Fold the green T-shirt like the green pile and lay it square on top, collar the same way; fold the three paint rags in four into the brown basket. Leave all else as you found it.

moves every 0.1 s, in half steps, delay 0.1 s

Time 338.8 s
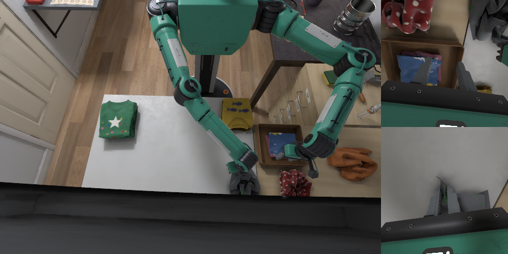C568 R556741289500600500596500527011e496662356 L605708294490600500401490511048e658644374

hold
hold
R498504506500500500504
R498504506500500500495
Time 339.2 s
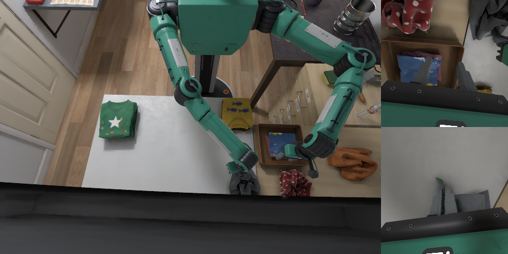C568 R556741288500600500596500527004e496662356 L605708294490600500401490511048e658644374

R496502505
hold
hold
R496504505
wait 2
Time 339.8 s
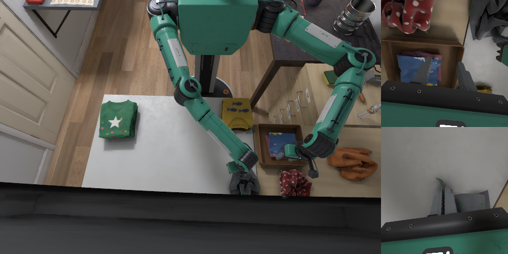C568 R556741289500600500596500527003e496662356 L605708294490600500401490511048e658644374

hold
R496494505501500498500 L496500500
R496484505 L492500499500502500500
R496472505499500497500 L488502497
R494464508500498496500 L484502496499502497500
R493460508 L483504495499502497500
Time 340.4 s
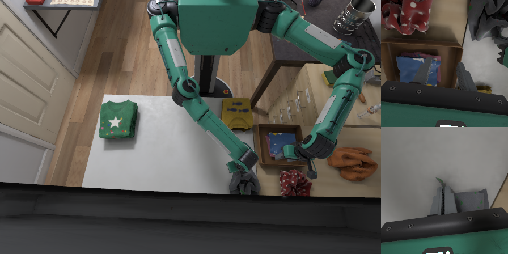C568 R556738289501600500596499527003e493660355 L604708294490599500401490512048e657645373

R491460507502498496500 L480506496499502497500
R488464508500496496500 L480508496499502497500e481500483
R488464508500496496500 L478508495499504497500e476496479
R485464509500496496500 L476506496e476500479
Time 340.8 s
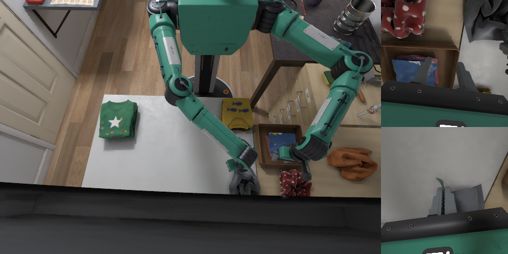C568 R554730290504600500595496530003e484653352 L599710292492600500401492514048e653644370

R483466510500496496500 L476508496502502496500e477510482
R481466509500498494500 L472508495500502496500e475510481
R477470510500498494500 L469512496499502497500e475508481
R474476511500496496500 L469516496499504497500
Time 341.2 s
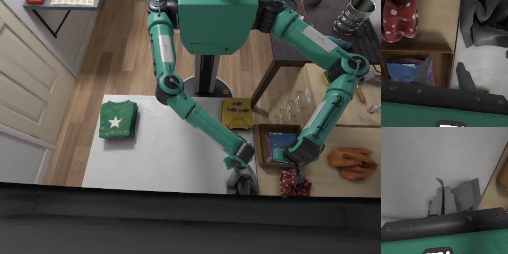C568 R552723291507600499595494531003e477649351 L595712291494600500401494516048e650645367

R472474510500496496500 L468514493499504497500
R469480511500496496500 L468516493499504497500
R468482510500496494500 L470514494
R473488508 L476512496501502498500
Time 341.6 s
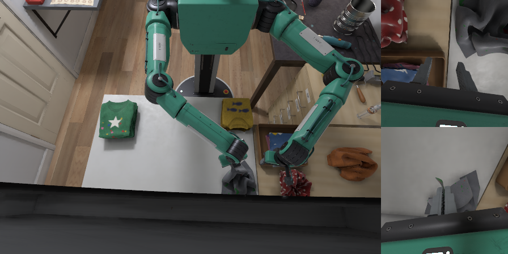C568 R546719293510599499594491534003e468645350 L588716289496600500402496518048e645647364

R482494508501498498500 L483506499501502498500
R491496505 L491502501
hold
hold
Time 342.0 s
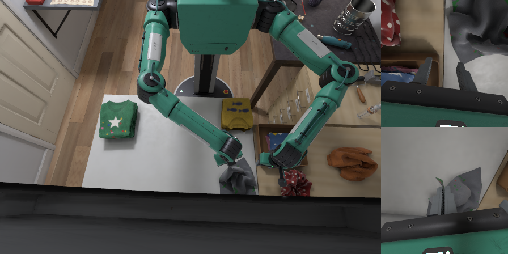C568 R542717294512599500593489535003e462644350 L585718288497600501402497519048e642648362

hold
hold
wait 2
R497498503500498496500 L489502506498502499500
R497498503499498491500 L479510509498504499500
